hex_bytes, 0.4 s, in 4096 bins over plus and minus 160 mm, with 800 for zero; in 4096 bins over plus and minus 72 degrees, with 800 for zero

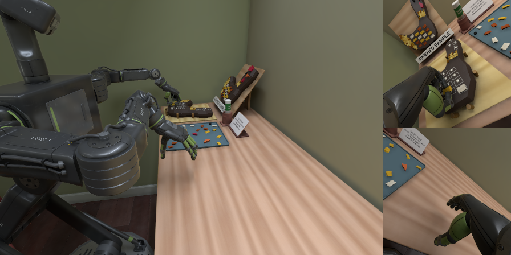R -63 374 607, -1 100 0, 100 1 7, 88, tips 15 -5 124, 21 98 125, 4 98 126, -12 99 122, -28 99 105. L -130 396 1235, -2 100 0, -99 -2 -11, 3, tips 18 -34 106, 18 -59 108, 7 -45 64, -10 -42 58, -22 -41 52. Base. Camera 461, -2 41 91, 100 4 0

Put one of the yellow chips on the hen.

80080080080080080014E80080080080080080080080080080080080080080080080E8148A27FF8027F2FFC800800800800800800800800800800800800800800800800800800
